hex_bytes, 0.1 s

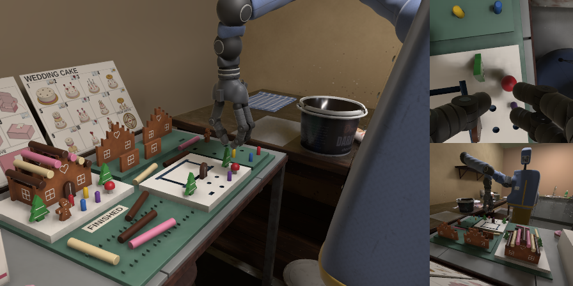R 60 369 1000, 8 100 -3, 77 -8 -63, 21, tips 0 -23 176, 15 22 178, -15 21 178. Camera 503, 1 36 93, 100 -4 0

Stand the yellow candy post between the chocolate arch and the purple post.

8E57568438157E4895DAD800800800800800800800800800
